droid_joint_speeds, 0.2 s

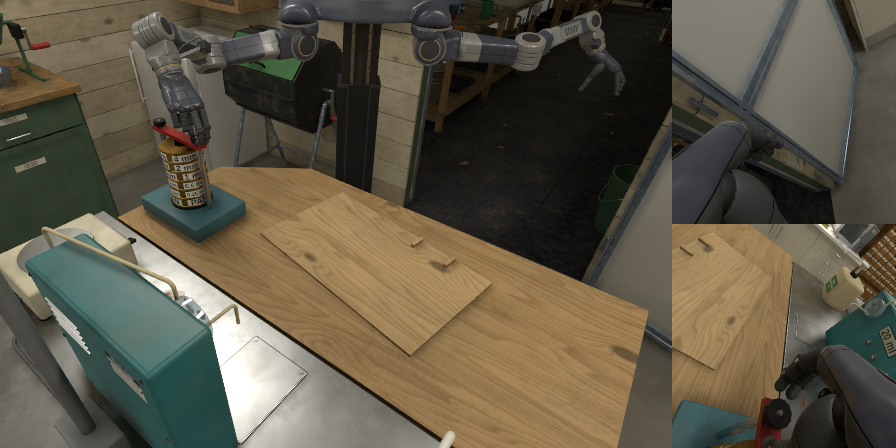R joints 53 92 -59 47 95 -87 -44, 601 -407 1140, 0 0 -100, 78 62 0, 45, tips 14 16 124, 24 76 125, 6 76 126, -10 40 66, -22 39 60. L joints 84 91 77 38 -53 -74 -49, 5 855 1069, 0 0 -100, -27 -96 0, 96, tips 15 12 123, 21 -106 124, 4 -106 125, -13 -107 122, -28 -104 102. Torso joints 602. Base. Camera 1525 -70 1593, -79 0 -61, -2 100 2

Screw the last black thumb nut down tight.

[0.01, 0.00, 0.00, 0.02, 0.00, 0.00, 0.01, 0.54, 0.002, 0.009, 0.001, 0.000, 0.000, 0.000, 0.000, 0.000, 0.000, 0.000, 0.000, 0.000, 0.000, 0.000, 0.000, 0.01, 0.00, 0.00, -0.01, 0.00, 0.00, 0.00, 0.00, 0.000, 0.000, 0.000, 0.000, 0.000, 0.000, 0.000, 0.000, 0.000, 0.000, 0.000, 0.000, 0.000, 0.000, 0.000, 0.000, 0.000, 0.000, 0.00]
